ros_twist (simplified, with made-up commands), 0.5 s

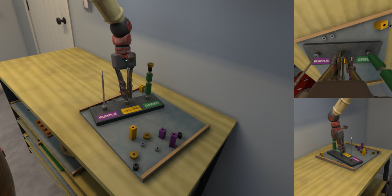R 644 -158 80, -13 -22 -97, 87 -50 0, 12. Base. Camera 108 -547 496, 74 40 -54, 51 -85 8

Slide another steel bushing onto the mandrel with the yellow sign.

twist: {linear: {x: 0.000, y: 0.001, z: -0.010}, angular: {x: 0.01, y: 0.01, z: 0.00}}
gripper: {position: 0.022}
cmd_vel: {linear: {x: 0.000, y: 0.000}, angular: {z: 0.000}}
